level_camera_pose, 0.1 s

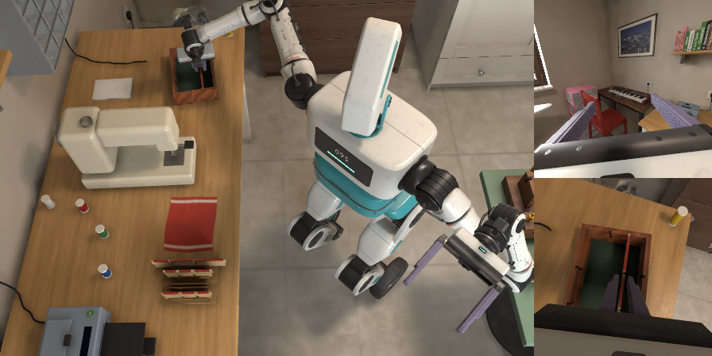R -326 1457 1366, -6 92 38, 99 0 16, 20. L 302 1066 318, -71 7 -70, -70 -13 70, 128. Base. Camera 1463, -4 86 51, 100 5 0
R419864591494592538599500516020 L575766329429507430430487570128 B500500500

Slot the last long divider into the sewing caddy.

R419856589493592539599500517020
